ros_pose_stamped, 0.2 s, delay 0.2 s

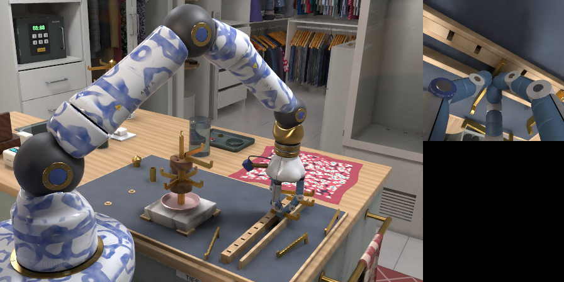R 549 -218 48, 1 -1 -100, 100 -1 1, 0, tips 0 -10 146, 5 4 145, -5 4 146. Base. Camera -376 -604 572, 79 51 -34, 55 -83 3
pose: {position: {x: 0.5488, y: -0.2185, z: 0.0476}, orientation: {x: 0.710, y: 0.704, z: 0.003, w: 0.006}}
gripper: {position: 0.0000}
thumb: {thumb_x: 0.0000, thumb_y: -0.0102, thumb_z: 0.1462}
index: {index_x: 0.0055, index_y: 0.0040, index_z: 0.1450}
middle: {middle_x: -0.0049, middle_y: 0.0038, middle_z: 0.1456}
base: {forward: 0.0000, left: 0.0000, turn_left: 0.000}

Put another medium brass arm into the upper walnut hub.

pose: {position: {x: 0.5490, y: -0.2185, z: 0.0603}, orientation: {x: 0.710, y: 0.704, z: 0.003, w: 0.006}}
gripper: {position: 0.0221}
thumb: {thumb_x: 0.0000, thumb_y: 0.0122, thumb_z: 0.1320}
index: {index_x: -0.0188, index_y: -0.0110, index_z: 0.1245}
middle: {middle_x: 0.0195, middle_y: -0.0118, middle_z: 0.1234}
base: {forward: 0.0001, left: 0.0000, turn_left: 0.000}
